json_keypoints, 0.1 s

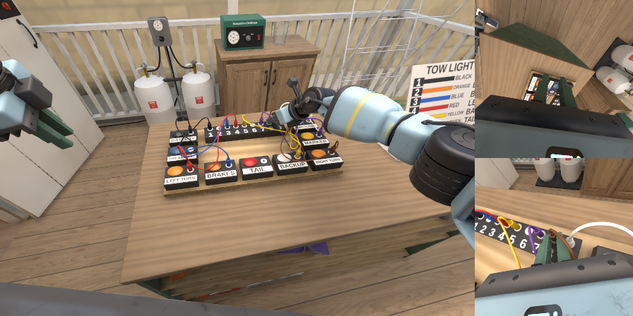R 763 -72 933, 51 50 -70, 68 -73 -2, 12. L 424 363 1110, 27 0 -96, 87 43 24, 21. Base. Head 5 47. Camera 177 7 1346, 68 6 -73, 8 -100 0
{"right": {"points": [701.5, -132.0, 1016.3, 752.2, -60.2, 933.1, 774.2, -83.6, 932.5]}, "left": {"points": [392.3, 362.9, 1225.2, 441.9, 372.3, 1114.5, 406.5, 354.7, 1104.6]}, "base": [0.0, 0.0, 0.000], "head": [0.083, 0.822]}

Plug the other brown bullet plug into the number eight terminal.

{"right": {"points": [702.2, -132.5, 1016.6, 757.5, -66.0, 932.9, 771.1, -80.7, 932.6]}, "left": {"points": [392.6, 362.6, 1225.1, 442.3, 372.0, 1114.3, 406.9, 354.4, 1104.5]}, "base": [0.0, -0.2, 0.000]}
